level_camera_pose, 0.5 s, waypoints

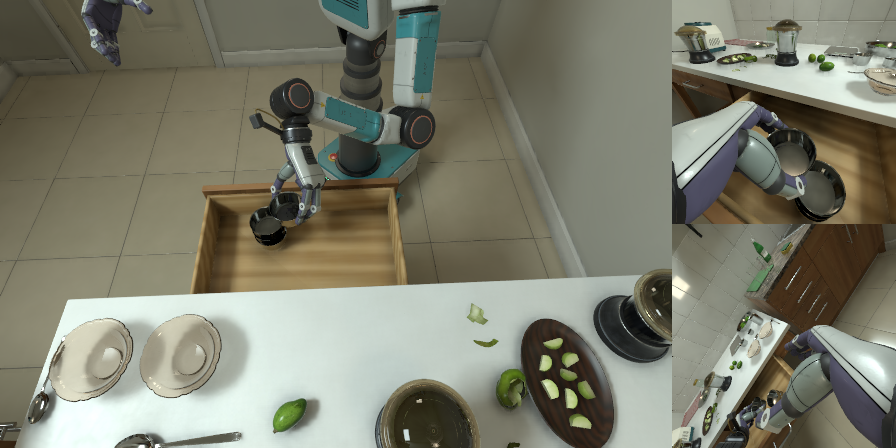R -412 396 682, 75 21 -63, -66 37 -66, 93, tips 15 -10 122, 21 103 119, 4 105 123, -13 105 119, -28 101 98. L -112 641 434, -41 80 -44, -72 0 69, 65, tips 15 -5 122, 24 -87 123, 6 -84 123, -8 -28 64, -17 -31 56. Camera 777, -2 85 52, 100 2 0
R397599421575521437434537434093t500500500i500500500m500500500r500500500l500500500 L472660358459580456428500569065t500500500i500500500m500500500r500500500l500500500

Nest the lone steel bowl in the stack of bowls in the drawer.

R396599421575521437434537435093 L466661359459580456428501569050t501477497i499514500m500512498r500500499l501500501
